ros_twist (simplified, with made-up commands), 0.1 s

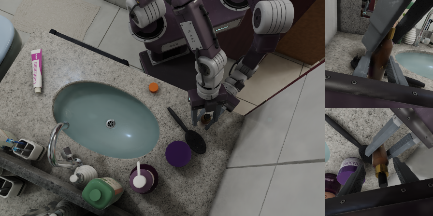R 478 -128 124, 41 -8 -91, 15 99 -2, 64. L 481 -129 74, 49 -86 -14, -87 -50 -1, 34. Camera 594 -332 1005, -23 9 -97, 35 94 0

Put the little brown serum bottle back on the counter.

right_twist: {linear: {x: -0.008, y: 0.035, z: -0.026}, angular: {x: 0.04, y: -0.24, z: 0.09}}
right_gripper: {position: 0.064}
left_twist: {linear: {x: 0.000, y: 0.000, z: 0.000}, angular: {x: 0.00, y: 0.00, z: 0.00}}
left_gripper: {position: 0.024}
